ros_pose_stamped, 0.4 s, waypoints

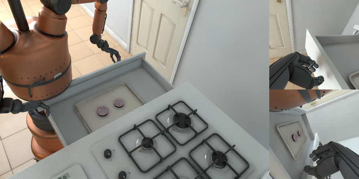R 358 -92 981, 36 29 -89, -1 95 31, 22, tips 13 22 104, 18 56 105, 3 57 105, -10 57 102. L 85 498 855, 79 -16 -59, 0 -96 26, 22, tips 12 -22 104, 18 -57 105, 3 -57 105, -10 -57 102. Camera 1034 -135 1839, -50 44 -74, 58 81 9
right_pose: {position: {x: 0.3576, y: -0.0924, z: 0.9812}, orientation: {x: 0.025, y: 0.971, z: 0.154, w: 0.179}}
right_gripper: {position: 0.0222}
right_thumb: {thumb_x: 0.0129, thumb_y: 0.0217, thumb_z: 0.1044}
right_index: {index_x: 0.0179, index_y: 0.0562, index_z: 0.1055}
right_middle: {middle_x: 0.0034, middle_y: 0.0567, middle_z: 0.1052}
right_ring: {ring_x: -0.0104, ring_y: 0.0569, ring_z: 0.1019}
left_pose: {position: {x: 0.0848, y: 0.4980, z: 0.8546}, orientation: {x: 0.889, y: 0.061, z: 0.438, w: 0.119}}
left_gripper: {position: 0.0221}
left_thumb: {thumb_x: 0.0123, thumb_y: -0.0221, thumb_z: 0.1040}
left_index: {index_x: 0.0175, index_y: -0.0569, index_z: 0.1050}
left_middle: {middle_x: 0.0031, middle_y: -0.0568, middle_z: 0.1053}
left_ring: {ring_x: -0.0103, ring_y: -0.0573, ring_z: 0.1018}

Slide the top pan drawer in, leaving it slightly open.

right_pose: {position: {x: 0.3575, y: -0.0923, z: 0.9811}, orientation: {x: 0.025, y: 0.972, z: 0.153, w: 0.179}}
right_gripper: {position: 0.0226}
right_thumb: {thumb_x: 0.0128, thumb_y: 0.0218, thumb_z: 0.1044}
right_index: {index_x: 0.0179, index_y: 0.0571, index_z: 0.1053}
right_middle: {middle_x: 0.0032, middle_y: 0.0563, middle_z: 0.1053}
right_ring: {ring_x: -0.0104, ring_y: 0.0570, ring_z: 0.1018}
left_pose: {position: {x: 0.1675, y: 0.4977, z: 0.8549}, orientation: {x: 0.889, y: 0.061, z: 0.438, w: 0.119}}
left_gripper: {position: 0.0223}
left_thumb: {thumb_x: 0.0122, thumb_y: -0.0222, thumb_z: 0.1040}
left_index: {index_x: 0.0176, index_y: -0.0576, index_z: 0.1051}
left_middle: {middle_x: 0.0031, middle_y: -0.0567, middle_z: 0.1053}
left_ring: {ring_x: -0.0103, ring_y: -0.0572, ring_z: 0.1019}
